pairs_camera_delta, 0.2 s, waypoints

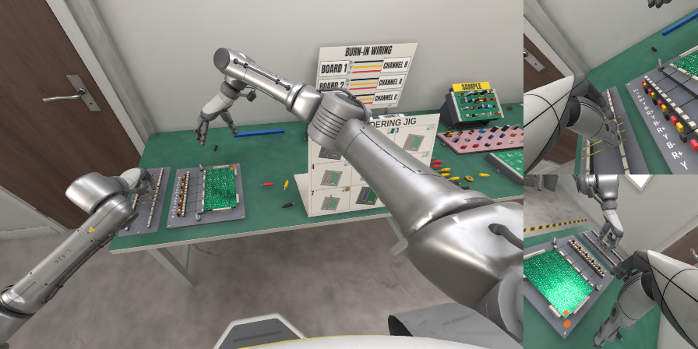R -151 -134 716, 0 67 74, -92 30 -27, 104, tips 9 -10 133, 25 112 135, 7 113 135, -11 113 131. L -375 58 699, 9 53 84, 21 82 -54, 0, tips 18 -40 122, 19 -61 124, 6 -47 80, -11 -44 71. Base. Camera 597, 0 -66 -75

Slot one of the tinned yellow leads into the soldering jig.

R: position x=+0 y=+0 z=+0 thumb thumb_x=+0 thumb_y=+0 thumb_z=+0 index index_x=+0 index_y=+0 index_z=+0 middle middle_x=+0 middle_y=+0 middle_z=+0 ring ring_x=+0 ring_y=+0 ring_z=+0 | L: position x=-33 y=+19 z=-12 rotation rx=+1.5 ry=+1.0 rz=+1.1 thumb thumb_x=+0 thumb_y=+0 thumb_z=+0 index index_x=+0 index_y=+0 index_z=+0 middle middle_x=+0 middle_y=+0 middle_z=+0 ring ring_x=+0 ring_y=+0 ring_z=+0 | base forward=+0 left=+0 turn_left=+0.0
